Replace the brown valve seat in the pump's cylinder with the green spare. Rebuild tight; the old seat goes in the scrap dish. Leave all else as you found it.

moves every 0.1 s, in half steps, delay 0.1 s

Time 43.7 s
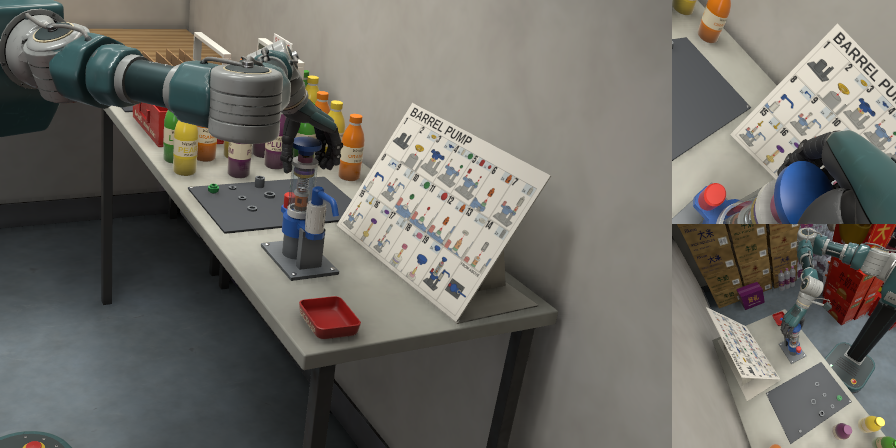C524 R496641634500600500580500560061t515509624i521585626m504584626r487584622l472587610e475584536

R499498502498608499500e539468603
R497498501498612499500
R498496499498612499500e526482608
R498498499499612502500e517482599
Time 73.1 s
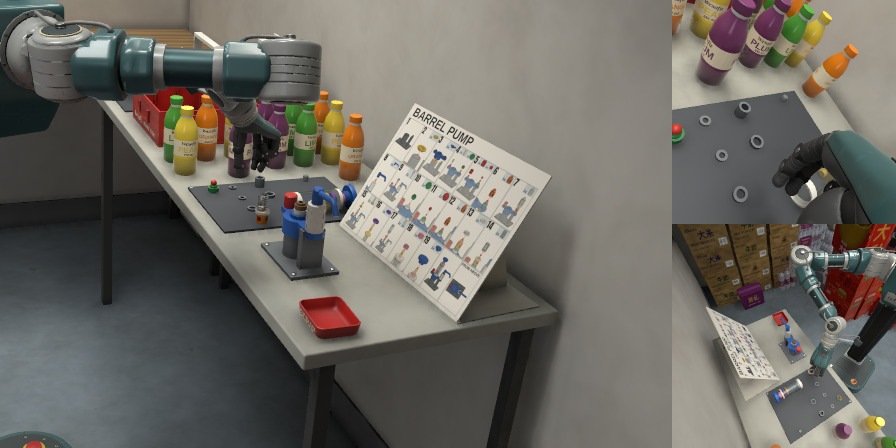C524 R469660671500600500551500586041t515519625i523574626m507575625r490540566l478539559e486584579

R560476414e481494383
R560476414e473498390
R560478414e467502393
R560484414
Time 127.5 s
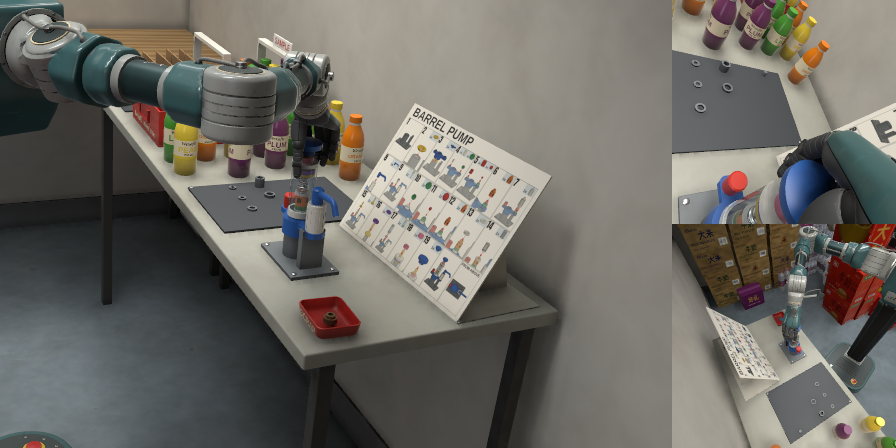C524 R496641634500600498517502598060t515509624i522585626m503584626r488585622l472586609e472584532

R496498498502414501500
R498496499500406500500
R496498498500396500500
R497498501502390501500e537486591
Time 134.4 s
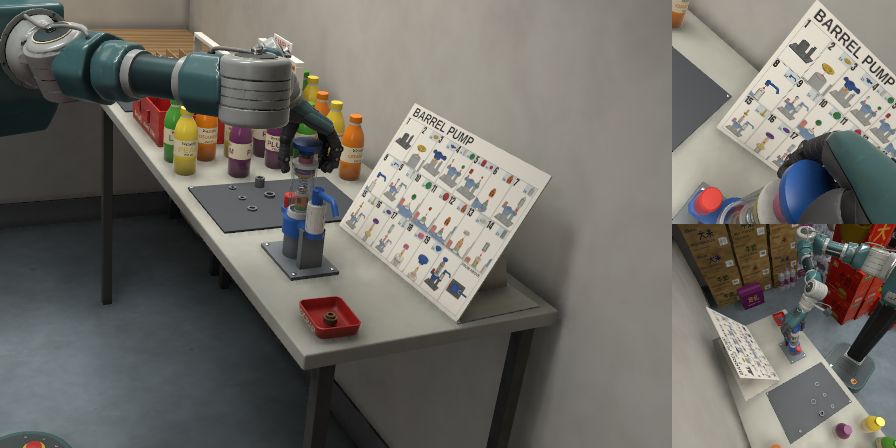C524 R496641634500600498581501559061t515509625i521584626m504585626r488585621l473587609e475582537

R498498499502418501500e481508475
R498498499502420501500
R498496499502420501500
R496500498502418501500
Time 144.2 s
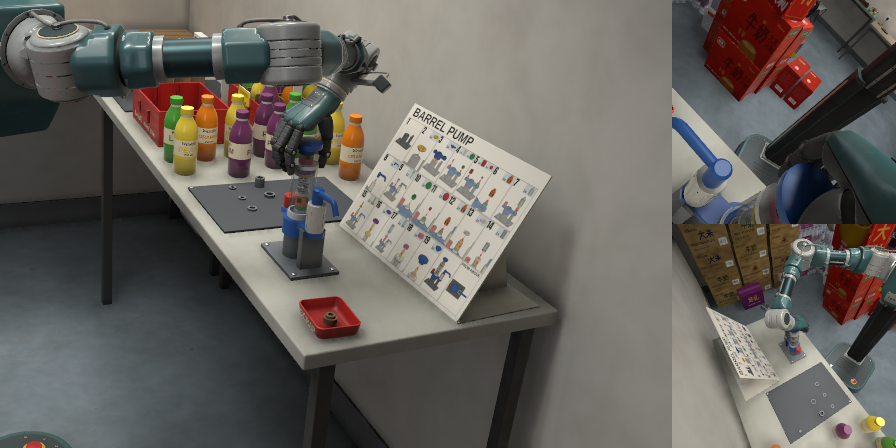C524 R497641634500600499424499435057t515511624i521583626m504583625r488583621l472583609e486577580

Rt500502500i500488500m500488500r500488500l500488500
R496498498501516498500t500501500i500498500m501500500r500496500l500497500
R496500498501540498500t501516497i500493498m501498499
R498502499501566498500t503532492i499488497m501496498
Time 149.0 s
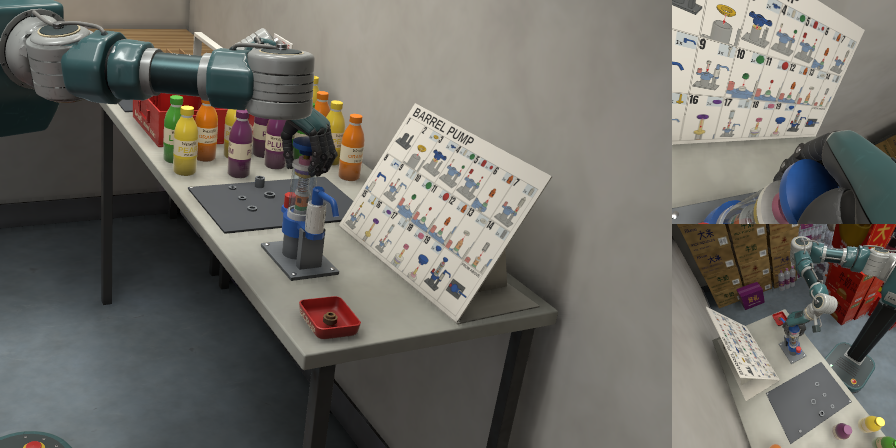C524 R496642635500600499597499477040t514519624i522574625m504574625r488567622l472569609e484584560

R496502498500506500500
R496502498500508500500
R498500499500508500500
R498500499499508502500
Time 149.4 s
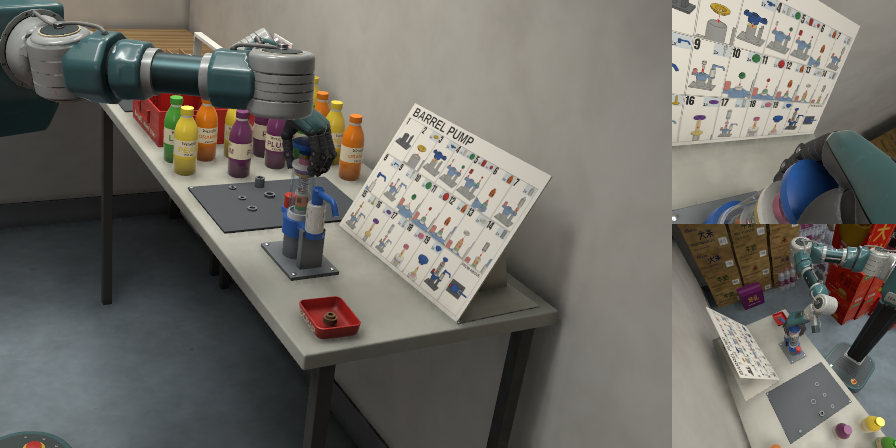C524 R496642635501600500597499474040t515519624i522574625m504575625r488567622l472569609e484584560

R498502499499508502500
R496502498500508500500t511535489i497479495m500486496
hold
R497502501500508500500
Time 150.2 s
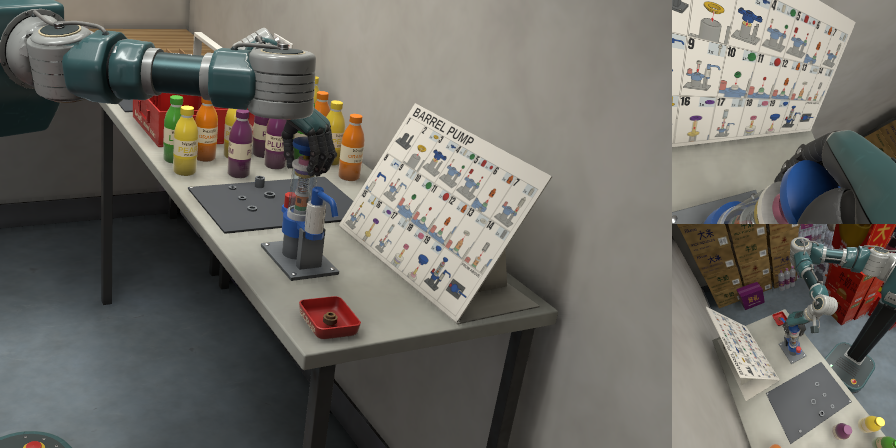C524 R497642635501600500596499471040t515519624i521574626m505574625r488567622l472569609e484584561

hold
Rt508522495i499487498m500492498
Rt501504500i500498500m500498500
Rt500499500i500501500m500501500r500501500l500501500
Rt500499500i500501500m500501500r500502500l500502500
Rt501499500i499502500m500502500r500503500l500503500
R497496501t500498500i500502500m500502500r500503500l500503500
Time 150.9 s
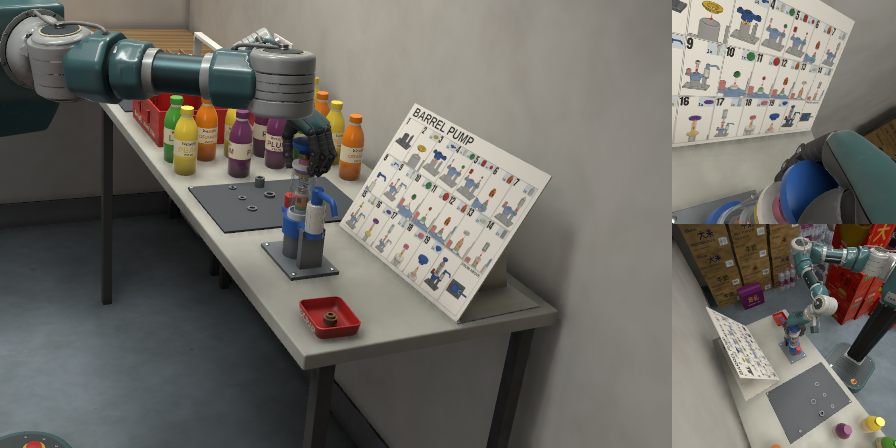C524 R497642635501600500596499471045t514516624i521576626m505576626r488568622l472570609e484584561

R497486501t500493500i500507500m500507500r500510500l500510500
R497474501t500489499i500511499m500511499r500517500l500517500
R496462500t501490500i500510500m500511500r500515500l500517499
R497452501t501495500i500506500m499505500r500510500
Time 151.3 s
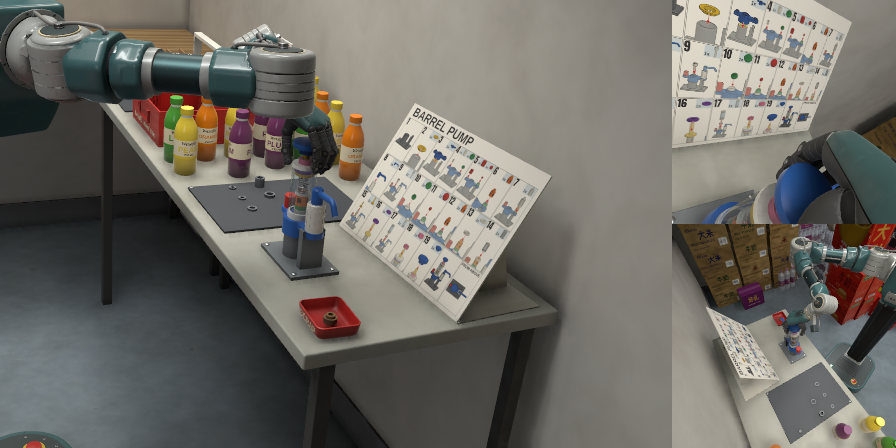C524 R497639635501600499595499470058t514510624i521583626m505583626r488579622l472581610e484583561

R497438501i500502500
R496428500r500502500e496470495
R485424495l501500500e492456494
R472426488e488448489
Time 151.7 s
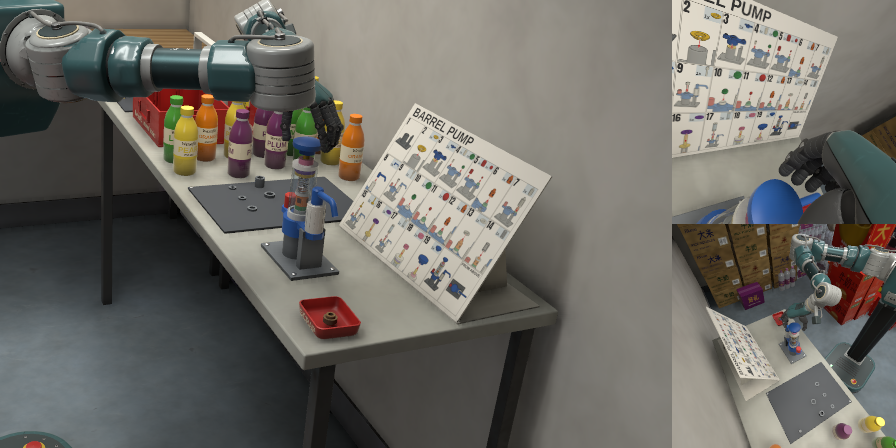C524 R497627635501600500595499470069t515505624i521588626m504588626r488588622l472591608e484579560

R460434482e484446483
R453444478l500499501e483450480
R456458480e483456480
R467470485l500499500e486466484
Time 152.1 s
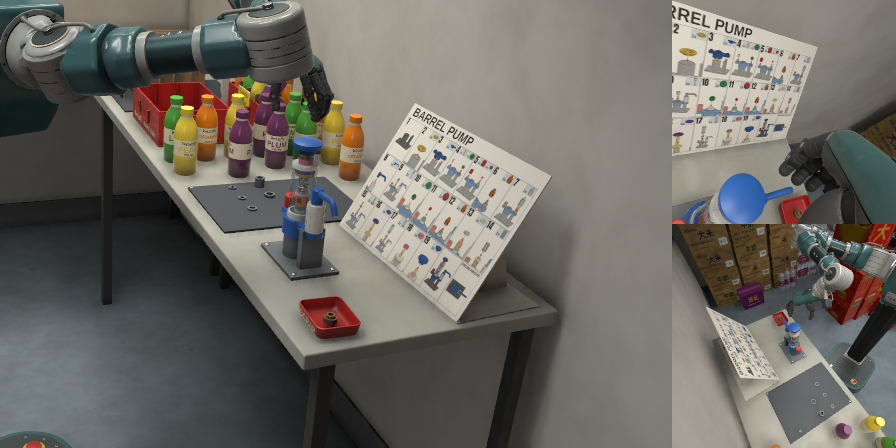C524 R490613631501600500595499470069t515505624i521588626m504588626r488589622l473591609e481567558

R483484494l500501500
hold
R497500501
hold
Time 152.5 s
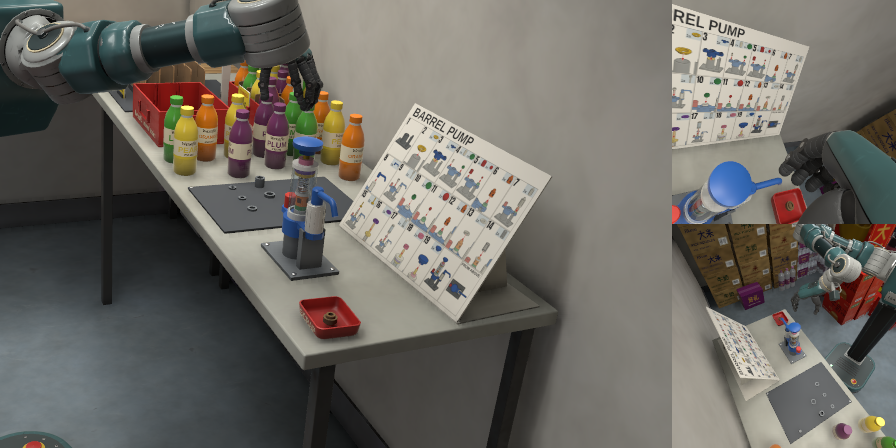C524 R486609629501600499595499470069t515505624i521588626m504588626r488589622l473589609e479563556

hold
hold
hold
hold
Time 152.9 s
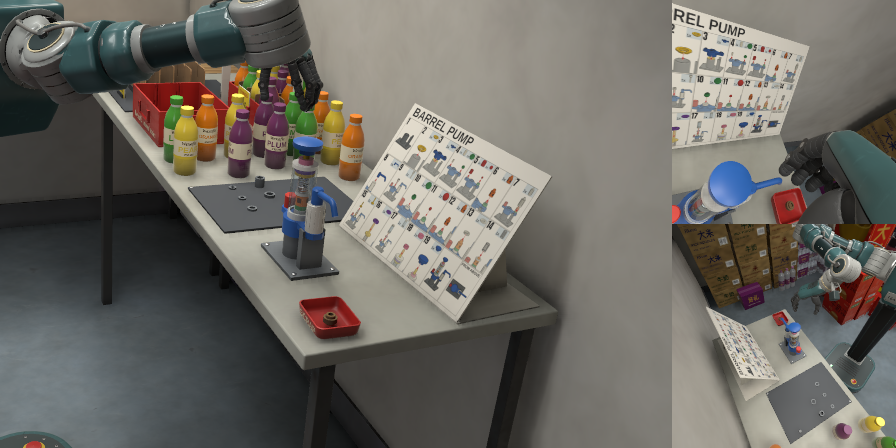C524 R486609629501600499595499470069t515505624i521588626m504588626r488589622l473590609e479563556

hold
hold
hold
hold
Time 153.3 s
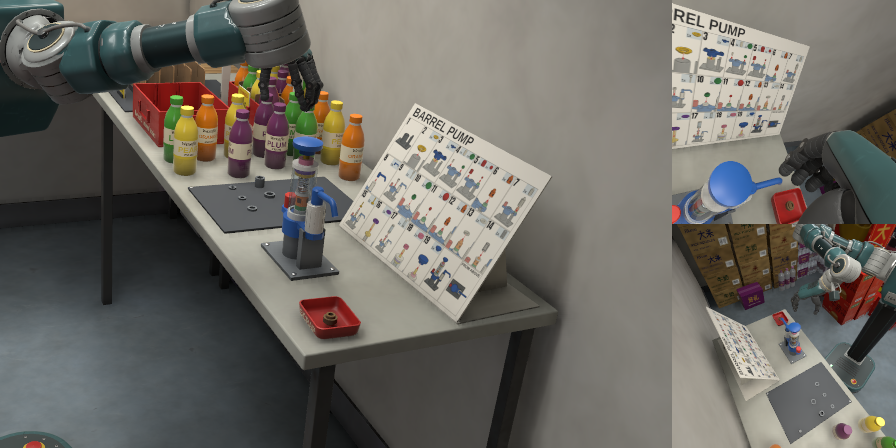C524 R486609629501600499595499470069t515505624i521588626m504588626r488589622l473590609e479563556

done
